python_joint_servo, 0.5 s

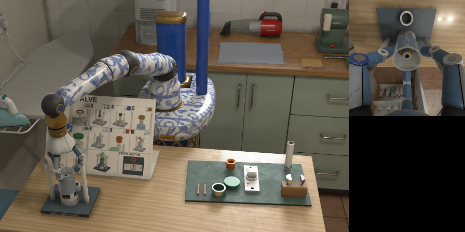R joints 13 59 -27 45 24 80 -93, 635 -245 148, 0 1 -100, 50 87 1, 57, tips 0 -36 146, 32 19 147, -32 19 146. Torso joints 577. Base. Camera 1836 309 1102, -85 -13 -51, -14 99 -1
arm.servo_j([0.233, 1.025, -0.472, 0.793, 0.421, 1.396, -1.623])
arm.gripper.move(0.057)
arm.move_thumb(0.000, -0.036, 0.146)
arm.move_index(0.032, 0.019, 0.147)
arm.move_middle(-0.032, 0.019, 0.146)
torso.move(0.577)
base.move(0.000, 0.000, 0.000)

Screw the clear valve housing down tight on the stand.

arm.servo_j([0.238, 1.013, -0.472, 0.767, 0.414, 1.431, -1.615])
arm.gripper.move(0.041)
arm.move_thumb(0.000, -0.022, 0.147)
arm.move_index(0.019, 0.012, 0.147)
arm.move_middle(-0.033, 0.019, 0.147)
